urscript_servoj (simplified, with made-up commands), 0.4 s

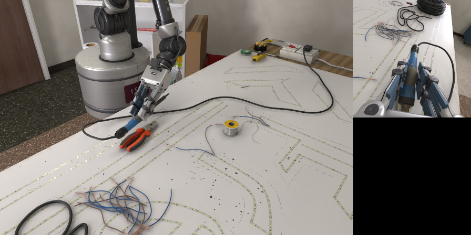R joints 5 35 124 -91 52 -26, 453 -241 98, 16 -80 -58, -98 -20 0, 25. Torso joints 36. Camera 1053 -728 585, -56 62 -56, 74 67 -1
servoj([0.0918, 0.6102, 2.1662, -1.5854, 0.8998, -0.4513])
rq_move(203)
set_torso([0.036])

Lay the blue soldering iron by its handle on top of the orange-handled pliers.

servoj([0.0900, 0.7305, 2.1416, -1.6507, 0.9059, -0.3336])
rq_move(226)
